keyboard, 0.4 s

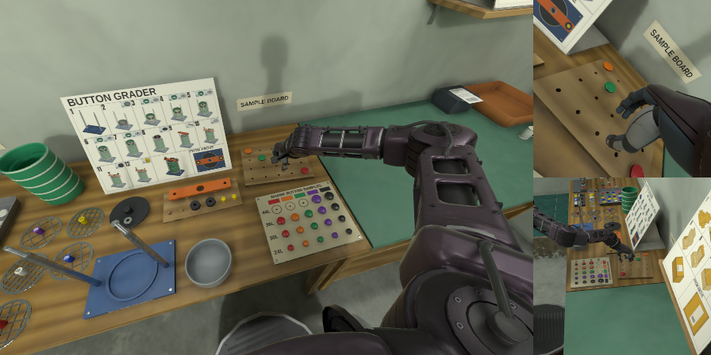R 47 532 489, 0 100 0, -35 0 94, 35, tips 13 16 104, 20 63 105, 5 63 106, -9 33 56, -18 33 50. Base. Head -20 51. Camera 582, 0 78 63, 100 0 0

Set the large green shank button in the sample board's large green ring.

> a51 f7 w48 e5
